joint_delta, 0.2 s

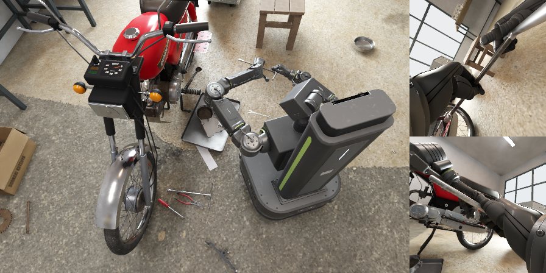R joints 25 42 -30 100 -45 23 124, 560 -108 331, 31 85 -42, 59 17 79, 0, tips 57 80 66, 19 38 54, 4 41 52, -10 35 39, -24 37 42. L joints 98 21 -102 96 42 -46 53, 607 -51 351, 43 -1 -90, -66 68 -32, 0, tips 10 -46 98, 17 -30 98, 5 -39 52, -8 -36 47, -18 -35 43. Torso joints 37. Base. Camera -391 474 1551, 47 -7 -88, -27 -96 -7

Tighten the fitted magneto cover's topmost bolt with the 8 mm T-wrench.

R498502500501500493504501t498500502i500501495m500501496r500502500l499501500 L499504501503499505499500t511473479i509530466m500501501r500500500l500501500 B494529566
